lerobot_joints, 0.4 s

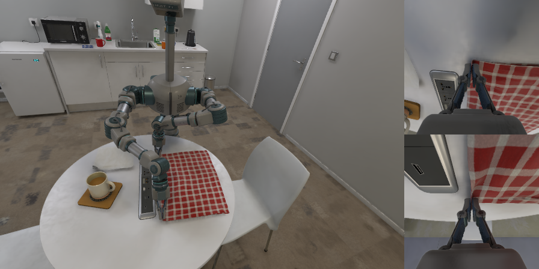R joints 99 12 -97 58 -109 63 -133, 749 -66 777, 47 2 -88, -9 100 -2, 2. L joints 112 4 -105 114 93 -69 113, 340 -83 772, 0 -6 -100, -8 99 -6, 2. Torso joints 204. Base. Camera 1241 -56 1562, -79 20 -57, 18 98 10
{"right_j1.pos": 99.1, "right_j2.pos": 12.2, "right_j3.pos": -97.0, "right_j4.pos": 58.2, "right_j5.pos": -109.0, "right_j6.pos": 62.9, "right_j7.pos": -133.2, "right_grip.pos": 2, "left_j1.pos": 112.1, "left_j2.pos": 4.1, "left_j3.pos": -105.4, "left_j4.pos": 114.1, "left_j5.pos": 93.2, "left_j6.pos": -69.1, "left_j7.pos": 113.1, "left_grip.pos": 2, "t1.pos": 203.9, "forward.pos": 0.0, "left.pos": 0.0, "turn_left.pos": 0.0}

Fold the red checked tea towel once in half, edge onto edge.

{"right_j1.pos": 99.1, "right_j2.pos": 12.7, "right_j3.pos": -96.9, "right_j4.pos": 58.4, "right_j5.pos": -108.9, "right_j6.pos": 62.8, "right_j7.pos": -133.5, "right_grip.pos": 28, "left_j1.pos": 111.9, "left_j2.pos": 3.4, "left_j3.pos": -105.1, "left_j4.pos": 113.3, "left_j5.pos": 93.5, "left_j6.pos": -69.3, "left_j7.pos": 113.0, "left_grip.pos": 28, "t1.pos": 203.9, "forward.pos": 0.0, "left.pos": -0.2, "turn_left.pos": 0.0}
